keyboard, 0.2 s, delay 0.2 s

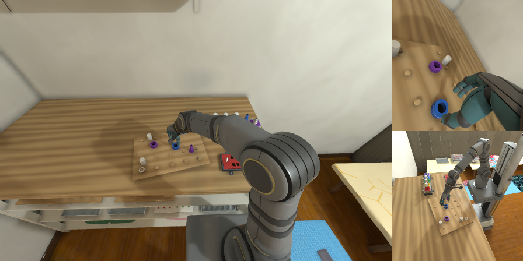R -99 515 442, 0 100 0, -62 0 78, 43, tips 12 11 105, 20 67 105, 5 67 105. Base. Camera 583, 0 72 70, 100 0 0

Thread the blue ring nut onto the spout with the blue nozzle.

> f11 w1
